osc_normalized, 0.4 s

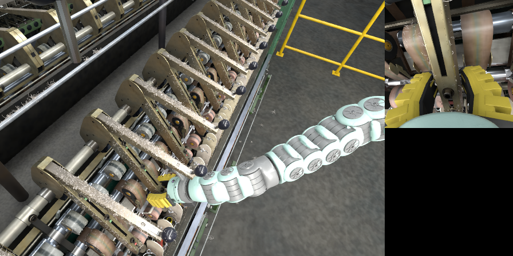R 813 -154 1213, 64 -47 -61, -64 -76 -8, 34. Camera 906 152 1879, -31 -57 -76, -93 35 12

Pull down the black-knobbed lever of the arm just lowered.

[-0.033, 0.043, 0.036, -0.035, -0.035, -0.001, -0.20]
